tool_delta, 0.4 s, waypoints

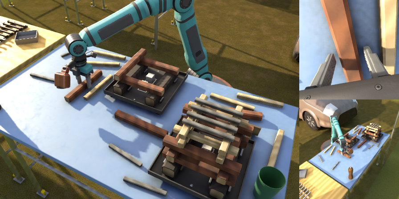R -337 824 1016, 0 100 0, 87 0 -49, 53. Base. Camera 849, 0 68 74, 100 1 0

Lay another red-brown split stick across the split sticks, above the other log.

R500500506 B500500500
